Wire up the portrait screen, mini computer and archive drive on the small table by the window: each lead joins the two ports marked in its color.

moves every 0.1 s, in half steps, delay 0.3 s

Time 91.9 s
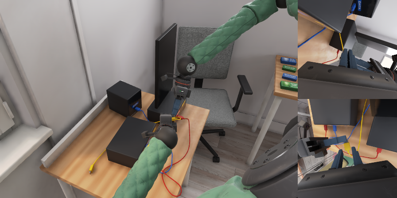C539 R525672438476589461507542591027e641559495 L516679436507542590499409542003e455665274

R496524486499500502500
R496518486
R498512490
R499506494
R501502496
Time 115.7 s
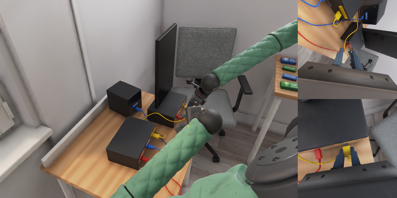C539 R548701479461590519544501590020e677589492 L534670423475567570490426566024e458668303

hold
hold
hold
hold
R494498498
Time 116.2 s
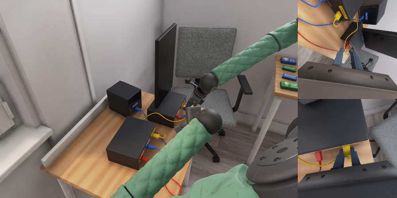C539 R546701480461590518543501590020e675589492 L534670424475567570490426566024e458667303

R498498496500500500511
hold
R498498496
hold
R503494497 L503492497500500500516
R507488495 L503468497e489486520
R509480495500500500507 L500442497500500500524e485480531
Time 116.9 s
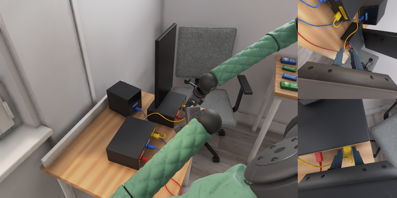C539 R546701480461590518543501590031e675590492 L533670423475567570490426566024e458668303

R515468491 L498430499
R520456488500500500505 L500434497
R523442485e525470497 L500458497
R524430486500500500506e528460497 L500484497
R520418485 L500496497
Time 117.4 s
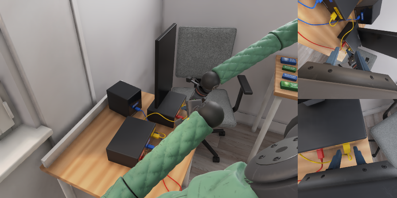C539 R548697479460590518543501590038e678588491 L533660423475567570490426567050e457665309

R516414490
R511408493
R505404497e517456495
R498412499e507458501
R493426499e503468500
